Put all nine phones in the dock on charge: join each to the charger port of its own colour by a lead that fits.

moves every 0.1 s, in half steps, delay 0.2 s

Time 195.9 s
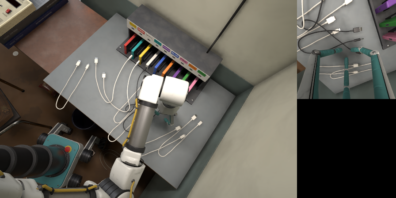C571 R534700301504600499599496488033t500477699i520511700m480511699e487651224

R465448515506498500500t500504500i495498500m504498500e536460475
R448464522512496499500t500504500i495498500m504498500e525466464
R420480532520494498500t500504500i497498500m504498500e518466447
R395488541528492496500t500502500i497498499m503498499e515464437
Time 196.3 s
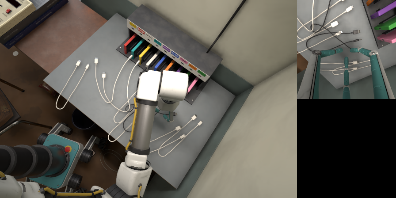C571 R530692303505600501599495488025t500480699i516509700m483510699e493645221

R377492549532490497500t500506498i491495497m508495497e495484441
R367494552535488498500t500501500i498499500m501499500e474510453
R366498554537488498500t500503499i496497499m504498499e454532465
R366500554537488498500t500498502i505503502m497502502e438550472
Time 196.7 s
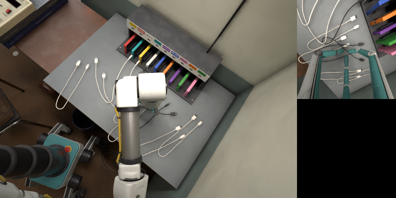C571 R513691312507598517600494492012t500485698i509506698m489506698e493642212

R366502554536488496500t500499501i504502501e421564479
R366502554536488496500
R368504553536488496500
R368506553536488496500
